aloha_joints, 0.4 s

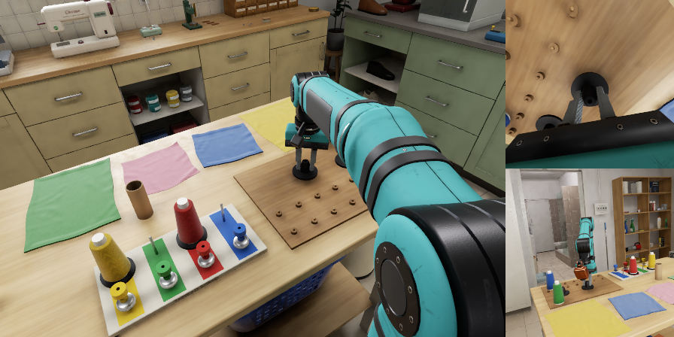R joints 41 -6 110 0 76 16, 460 -347 43, 1 0 -100, 84 54 0, 26. Camera 68 211 579, 58 -53 -63, -71 -71 -6
[0.717, -0.106, 1.919, 0.003, 1.321, 0.284, 0.23]

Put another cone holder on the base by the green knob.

[0.564, -0.184, 1.874, 0.002, 1.446, 0.438, 0.14]
